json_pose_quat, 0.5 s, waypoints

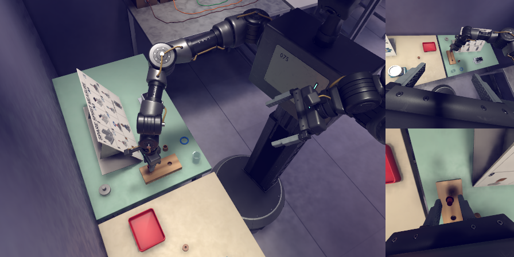R 615 -219 97, 8 -1 -100, -11 -99 0, 39. L 390 105 577, 46 -50 -73, -61 -78 16, 110. Base. Camera 860 279 1162, -40 -41 -82, -77 63 6
{"right": {"position": [0.615, -0.219, 0.097], "rotation": [0.004, 0.998, -0.053, 0.043], "gripper": 0.039}, "left": {"position": [0.390, 0.105, 0.577], "rotation": [0.186, 0.889, -0.274, 0.316], "gripper": 0.110}, "base": [0.000, 0.000, 0.000]}

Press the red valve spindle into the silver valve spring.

{"right": {"position": [0.614, -0.219, 0.093], "rotation": [0.004, 0.998, -0.053, 0.044]}}
